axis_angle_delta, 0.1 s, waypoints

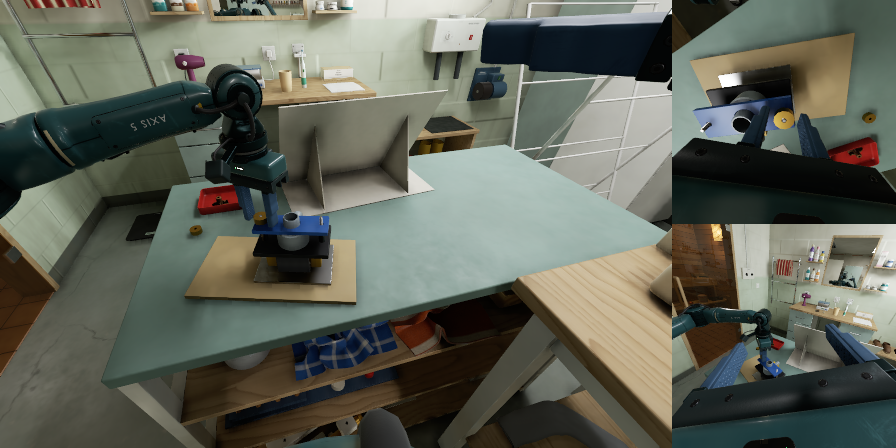R 361 -93 438, 63 78 -7, 75 -58 32, 110. L 497 203 132, 0 0 -100, 27 96 0, 40. Base. Camera 114 12 437, 77 11 -62, 14 -99 0

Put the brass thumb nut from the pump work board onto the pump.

right position: 0.0 0.0 0.0
left position: 0.0 0.0 0.2; rotation: 0.14 0.08 0.99 0.2
base: 0.0 0.0 0.0
